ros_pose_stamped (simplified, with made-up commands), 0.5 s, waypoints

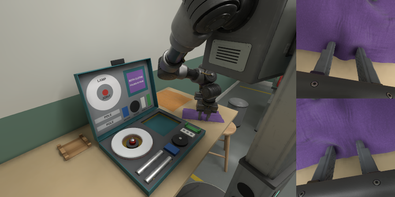R 346 -149 15, -15 13 -98, 64 77 0, 36. L 273 -89 15, 16 -13 -98, -64 -77 0, 36. Base. Camera -225 582 546, 77 -43 -47, -48 -88 2
right_pose: {position: {x: 0.3465, y: -0.1490, z: 0.0151}, orientation: {x: -0.337, y: -0.936, z: -0.035, w: 0.095}}
right_gripper: {position: 0.0361}
left_pose: {position: {x: 0.2726, y: -0.0890, z: 0.0155}, orientation: {x: 0.935, y: -0.340, z: 0.098, w: 0.037}}
left_gripper: {position: 0.0362}
base: {forward: 0.0000, left: 0.0000, turn_left: 0.000}

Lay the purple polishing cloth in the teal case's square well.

right_pose: {position: {x: 0.3510, y: -0.1443, z: 0.0130}, orientation: {x: -0.337, y: -0.936, z: -0.035, w: 0.098}}
right_gripper: {position: 0.0261}
left_pose: {position: {x: 0.2768, y: -0.0838, z: 0.0134}, orientation: {x: 0.935, y: -0.340, z: 0.097, w: 0.036}}
left_gripper: {position: 0.0252}
base: {forward: -0.0001, left: 0.0000, turn_left: 0.001}
